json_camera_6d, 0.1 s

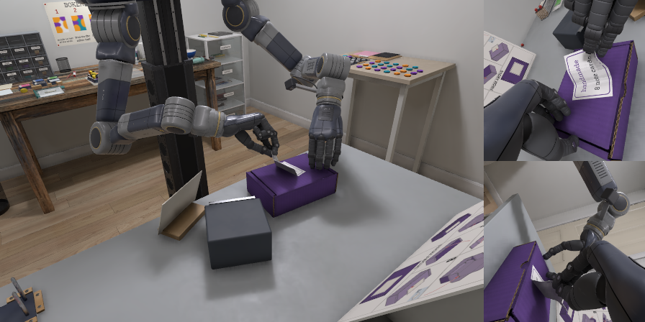R 72 -23 751, 68 73 9, 68 -67 29, 0, tips 15 44 123, 23 46 124, 6 48 125, -10 43 56, -22 42 51. L 189 -2 784, 4 88 48, 31 -47 83, 31, tips 15 -23 124, 21 -69 125, 4 -69 125, -12 -70 121, -28 -72 109. Base. Camera 473, -5 -87 -50
{"right": {"position": [0.072, -0.023, 0.751], "rotation": [-0.275, 0.133, 0.952, 0.684, -0.670, 0.290], "gripper": 0.000, "thumb": [0.015, 0.044, 0.123], "index": [0.023, 0.046, 0.124], "middle": [0.006, 0.048, 0.125], "ring": [-0.010, 0.043, 0.056], "little": [-0.022, 0.042, 0.051]}, "left": {"position": [0.189, -0.002, 0.784], "rotation": [-0.951, -0.112, 0.289, 0.307, -0.467, 0.829], "gripper": 0.031, "thumb": [0.015, -0.023, 0.124], "index": [0.021, -0.069, 0.125], "middle": [0.004, -0.069, 0.125], "ring": [-0.012, -0.070, 0.121], "little": [-0.028, -0.072, 0.109]}, "base": [0.000, 0.000, 0.000]}

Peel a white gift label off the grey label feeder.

{"right": {"position": [0.072, -0.026, 0.749], "rotation": [-0.270, 0.137, 0.953, 0.680, -0.673, 0.290], "gripper": 0.000, "thumb": [0.020, 0.073, 0.107], "index": [0.018, 0.031, 0.117], "middle": [0.004, 0.031, 0.113], "ring": [-0.011, 0.043, 0.056], "little": [-0.021, 0.042, 0.051]}, "left": {"position": [0.190, 0.006, 0.790], "rotation": [-0.950, -0.115, 0.290, 0.309, -0.475, 0.824], "gripper": 0.030, "thumb": [0.015, -0.024, 0.124], "index": [0.021, -0.069, 0.125], "middle": [0.004, -0.069, 0.125], "ring": [-0.012, -0.070, 0.121], "little": [-0.028, -0.072, 0.109]}, "base": [0.000, 0.000, 0.000]}
